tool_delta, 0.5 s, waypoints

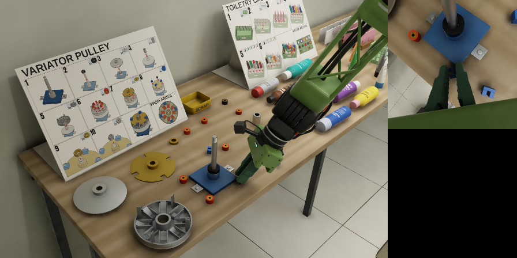R 113 683 745, -50 87 -3, -6 0 100, 15. Base. Camera 1495, 0 58 82, 100 0 0

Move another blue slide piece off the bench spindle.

R509502484500500500493 B500500500
